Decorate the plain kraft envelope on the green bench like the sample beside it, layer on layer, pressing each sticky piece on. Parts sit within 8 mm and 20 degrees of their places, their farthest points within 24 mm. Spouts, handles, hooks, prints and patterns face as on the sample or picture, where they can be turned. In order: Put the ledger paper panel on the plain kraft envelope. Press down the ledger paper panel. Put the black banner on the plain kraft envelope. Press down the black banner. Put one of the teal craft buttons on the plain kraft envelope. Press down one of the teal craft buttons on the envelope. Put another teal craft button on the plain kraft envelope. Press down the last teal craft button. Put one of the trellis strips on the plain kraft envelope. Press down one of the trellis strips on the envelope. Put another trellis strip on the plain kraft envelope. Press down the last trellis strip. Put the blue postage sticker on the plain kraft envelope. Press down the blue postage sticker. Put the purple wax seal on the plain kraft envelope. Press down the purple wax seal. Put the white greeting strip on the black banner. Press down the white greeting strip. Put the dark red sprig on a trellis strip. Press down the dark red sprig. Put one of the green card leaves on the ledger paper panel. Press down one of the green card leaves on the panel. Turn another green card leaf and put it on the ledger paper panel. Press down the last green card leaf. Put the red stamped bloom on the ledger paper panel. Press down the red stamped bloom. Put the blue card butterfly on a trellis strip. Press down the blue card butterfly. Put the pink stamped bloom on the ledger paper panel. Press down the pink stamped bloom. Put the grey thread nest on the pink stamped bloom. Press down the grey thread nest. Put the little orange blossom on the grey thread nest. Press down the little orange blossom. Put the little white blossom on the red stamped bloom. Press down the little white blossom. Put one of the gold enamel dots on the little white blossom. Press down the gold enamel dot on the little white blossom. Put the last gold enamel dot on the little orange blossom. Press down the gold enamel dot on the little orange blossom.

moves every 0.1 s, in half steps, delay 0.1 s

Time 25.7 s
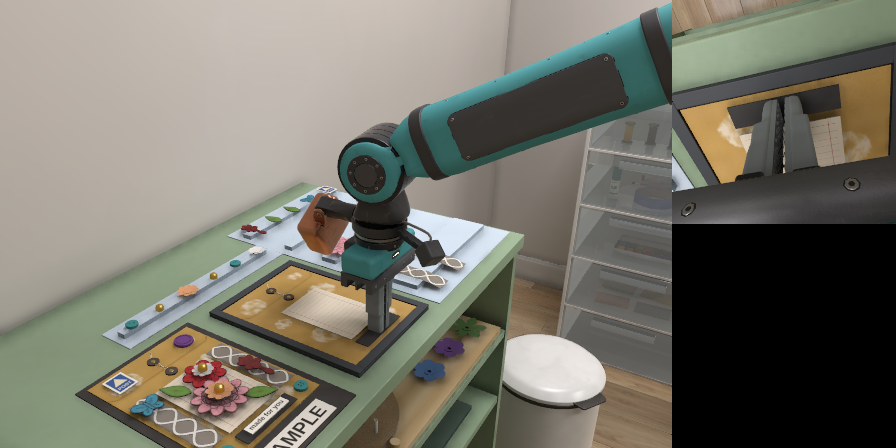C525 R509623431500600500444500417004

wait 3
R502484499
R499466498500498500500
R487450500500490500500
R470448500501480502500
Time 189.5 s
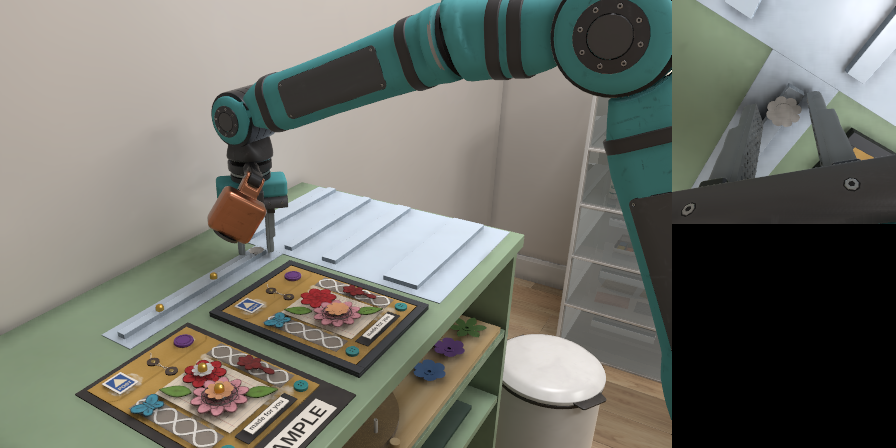C525 R461623489500600500598500519026

R502498499500500500494
R502496499
R502490499
R504480495
R509468486
R519460471
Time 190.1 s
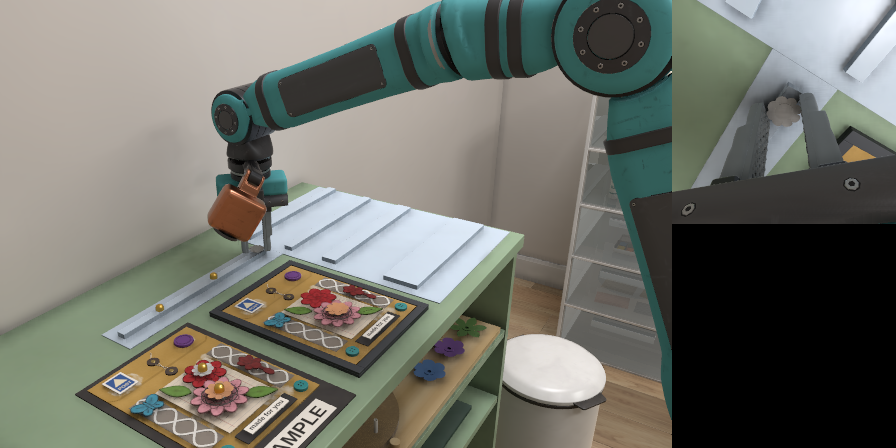C525 R461622489500600500598500519026

R534460452
R547464433
R560470416
R566478404
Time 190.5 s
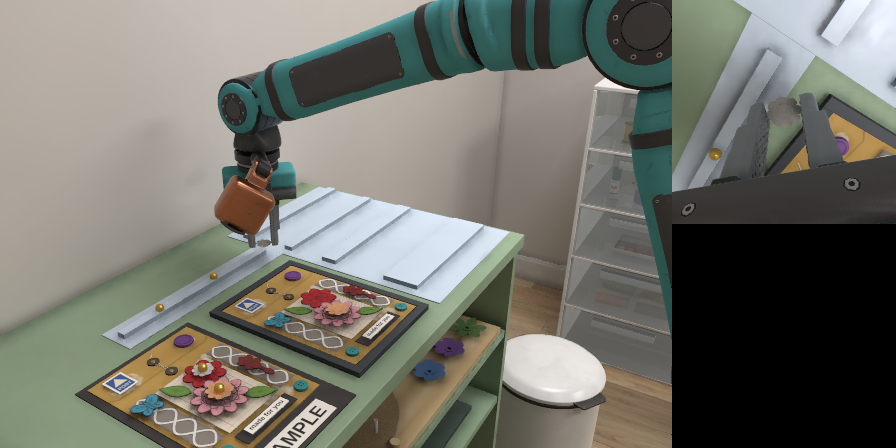C525 R466616482500600500598500519026

R571486398
R573492397
R572498399
R568502407
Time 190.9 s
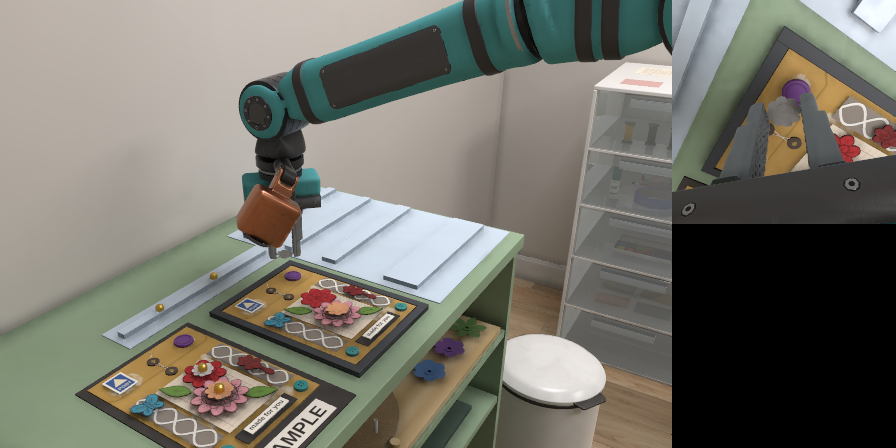C525 R477615465500600500598500519026

R558508420
R548514434
R536520448
R529522461
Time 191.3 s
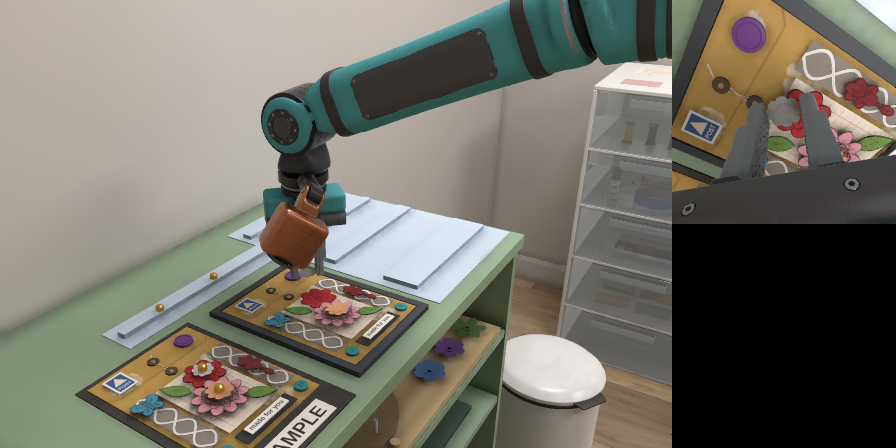C525 R485616455500600500598500519026

R518520474
R513518483
R506516491
R504516495
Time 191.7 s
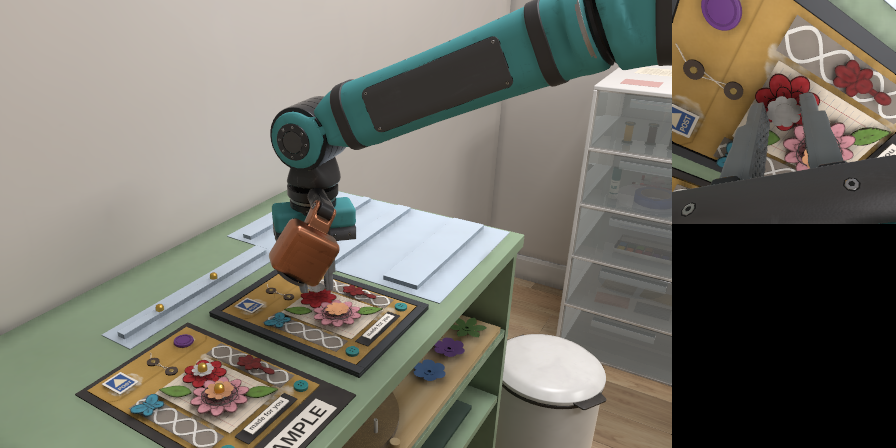C525 R487620451500600500598500519026

R503514498
R502510499
hold
hold
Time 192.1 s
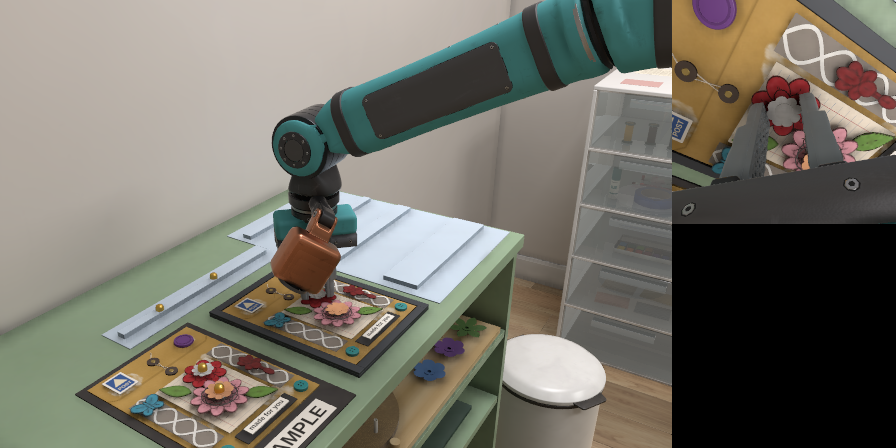C525 R488622451500600500598500519026

hold
hold
R502498499500500500510
R502498499500500500505
hold
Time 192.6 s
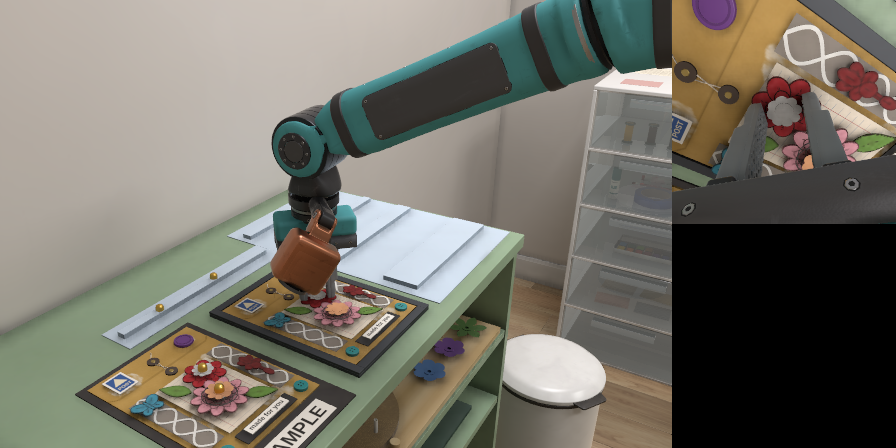C525 R488622451500600500598500519036

hold
R502494499
R502486499
R502484499
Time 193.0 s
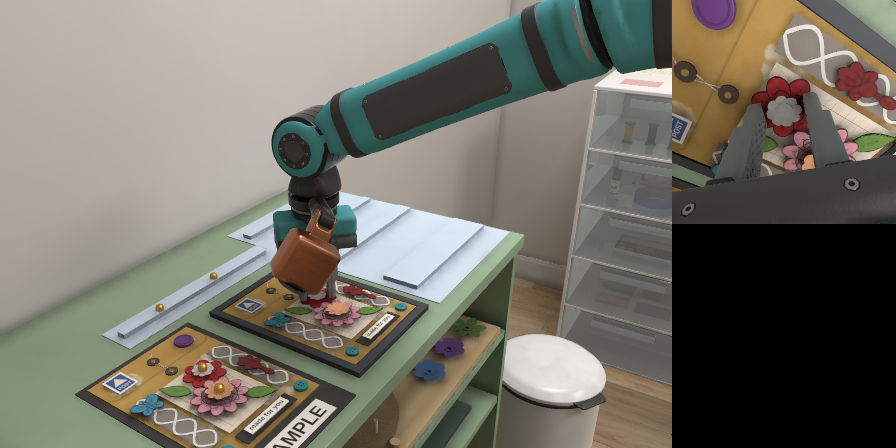C525 R488622451500600500598500519031

hold
R502492499
hold
hold
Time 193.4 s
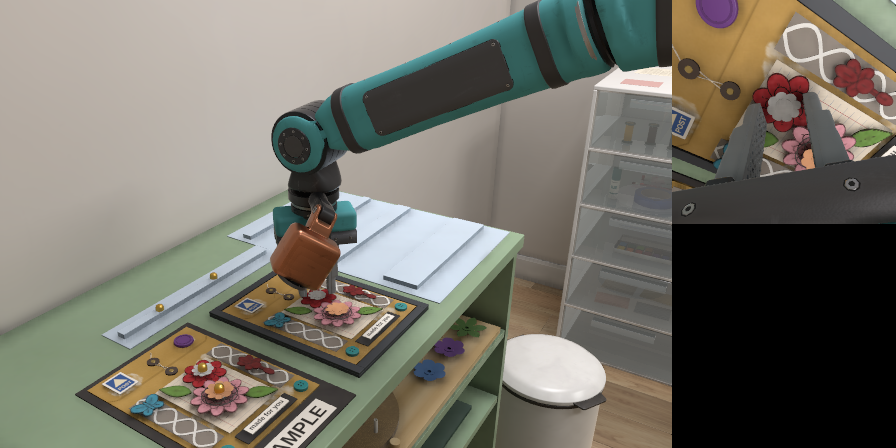C525 R488620451500600500598500519031

hold
R502498499500500500477
hold
hold
hold
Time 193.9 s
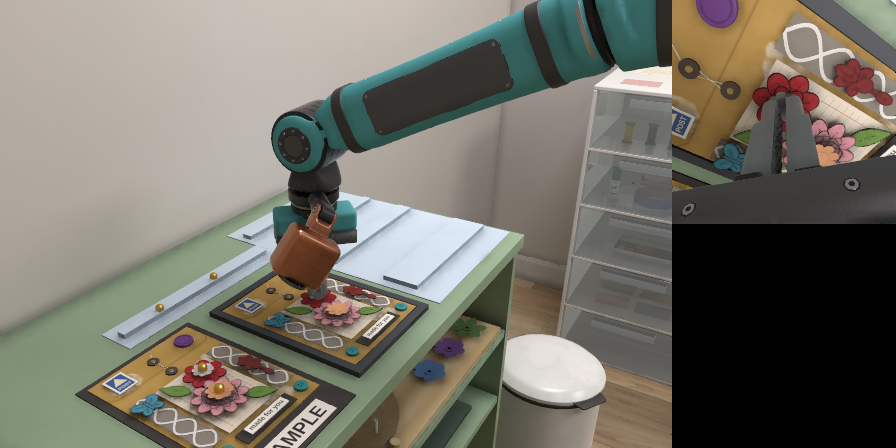C525 R488620451500600500598500519005

R503500500
R501504502
R500508500
R502510499
R502508499
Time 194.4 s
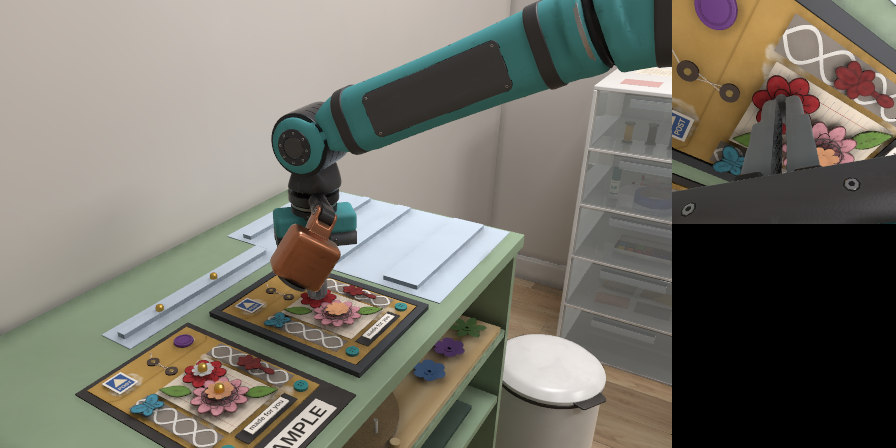C525 R488621451500600499598500519005

R502506499
hold
hold
R502488499
R500472500500502500500
